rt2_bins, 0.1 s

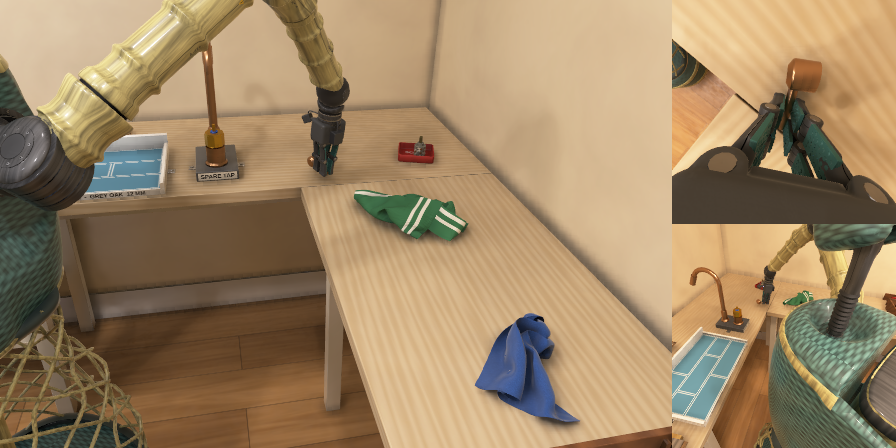R 812 -391 904, 4 12 -99, 89 -45 -2, 11. Base. Camera -522 -1014 1604, 79 34 -52, 41 -91 3

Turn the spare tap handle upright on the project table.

0 128 136 131 140 135 116 255 128 128 128
